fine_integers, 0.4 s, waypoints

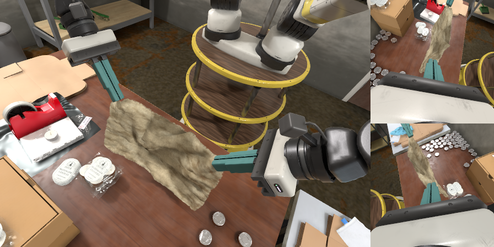R 749 -79 244, 11 66 -74, 99 -16 0, 1. L 736 217 235, 8 -66 -75, -99 -14 1, 2. Camera 974 244 586, -59 -31 -75, -59 80 13
74922,-7939,24375,-19483,-16645,-7548,149,73550,21683,23464,19339,-16834,7274,170

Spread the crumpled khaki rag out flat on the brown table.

74916,-7941,24379,-19464,-16645,-7539,63,74239,22690,24218,18954,-17086,7238,329
